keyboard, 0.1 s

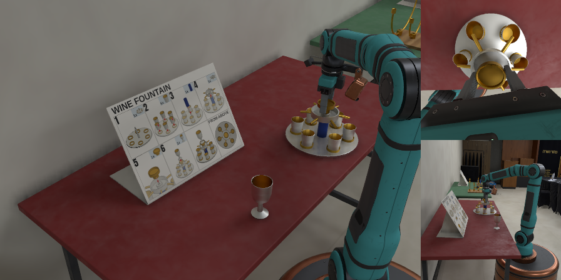R 384 768 1347, 0 100 0, 49 0 87, 57. Camera 899, 0 56 83, 100 1 0

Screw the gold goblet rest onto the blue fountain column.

> e12 x13
